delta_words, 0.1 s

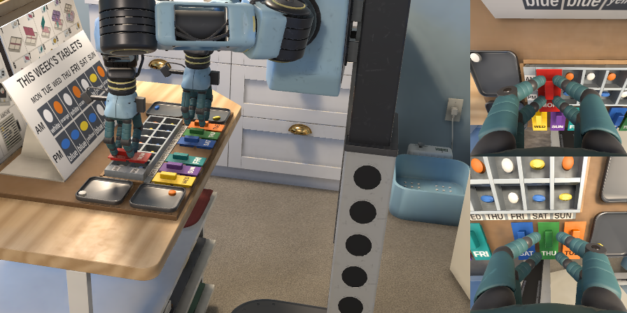R -71 649 1566, 0 100 0, 20 0 98, 22, tips 18 -19 131, 19 19 131, -19 19 131, -19 -19 131. L -219 644 1367, 0 100 0, 20 0 98, 9, tips 19 13 131, 19 -12 131, -19 -11 131, -19 13 130. Base. Camera 1492, 2 43 90, 100 -3 0

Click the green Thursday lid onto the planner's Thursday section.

R right 1 down 5 ccw 1 open 1t500500500i500500500m500500500r500500500 L down 3 close 9t500492497i500514494m500512495r500488495 B500500500
